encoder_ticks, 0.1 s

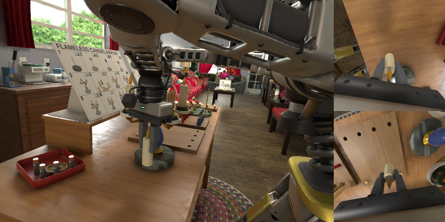R joints 98 40 -98 90 -84 87 -132, 493 -195 165, 1 0 -100, -1 100 0, 26. L joints 106 39 -113 114 -83 73 143, 391 135 126, 0 0 -100, 94 -33 0, 27. Torso joints 381. Base. Camera 186 566 340, 34 -91 -24, -93 -36 7
3160,2505,938,3069,1088,3041,551,26,3252,2487,766,3346,1098,2883,3672,27,381,0,0,2048

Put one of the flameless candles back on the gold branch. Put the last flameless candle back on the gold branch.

3210,2461,965,3039,1130,3099,557,0,3311,2477,803,3344,1172,2932,3701,17,381,0,0,2048
